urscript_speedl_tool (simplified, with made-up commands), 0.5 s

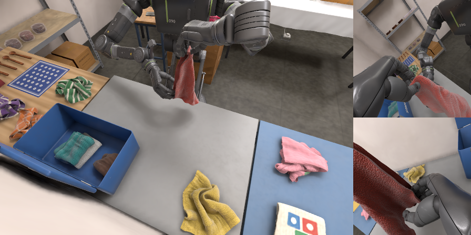R -3 534 497, 90 34 -27, -29 1 -96, 34, tips 15 22 125, 21 71 125, 4 72 126, -12 72 122, -27 74 109. L 41 333 475, -27 94 22, 73 34 -59, 0, tips 23 -43 122, 20 -61 126, 4 -55 124, -12 -52 121, -28 -55 109. Base. Camera 1514, 0 84 54, 100 0 0

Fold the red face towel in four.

right: speedl(in_tool([0.000, 0.002, 0.001, 0.00, 0.00, 0.00]), a=5)
right: rq_move(174)
right: set_thumb([0.000, 0.007, 0.000])
right: set_index([0.000, 0.000, 0.000])
right: set_middle([0.000, -0.006, 0.000])
right: set_ring([0.000, -0.004, 0.000])
right: set_little([0.000, 0.000, 0.000])
left: speedl(in_tool([0.000, 0.000, 0.000, 0.00, 0.00, 0.00]), a=5)
left: rq_move(255)
left: set_thumb([0.000, 0.000, 0.000])
left: set_index([0.000, 0.000, 0.000])
left: set_middle([0.000, 0.000, 0.000])
left: set_ring([0.000, 0.000, 0.000])
left: set_little([0.000, 0.000, 0.000])
set_base([0.000, 0.000, 0.000])
